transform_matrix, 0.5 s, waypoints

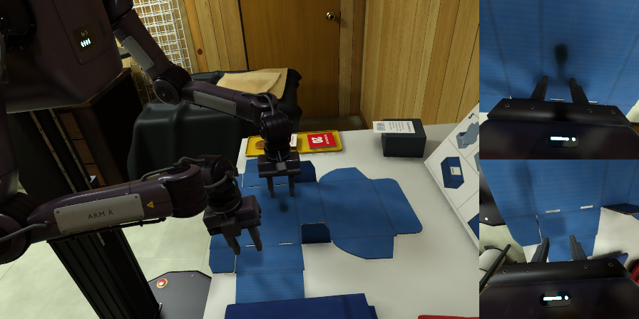R 391 -166 858, 19 -1 -98, 98 0 19, 40. L 474 65 815, 0 0 -100, -100 1 0, 43. Base. Camera 486 -655 1405, -13 83 -54, 99 6 -15
right matrix: 0.004 0.982 0.189 0.391 1.000 -0.002 -0.010 -0.166 -0.009 0.189 -0.982 0.858; gripper: 0.040
left matrix: -0.006 -1.000 0.002 0.474 -1.000 0.006 -0.004 0.065 0.004 -0.002 -1.000 0.815; gripper: 0.043
base: 0.000 0.000 0.000

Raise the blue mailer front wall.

right matrix: 0.008 0.948 0.320 0.315 1.000 -0.006 -0.008 -0.097 -0.006 0.320 -0.948 0.852; gripper: 0.000
left matrix: -0.004 -1.000 -0.002 0.472 -1.000 0.004 -0.003 0.065 0.003 0.002 -1.000 0.808; gripper: 0.044
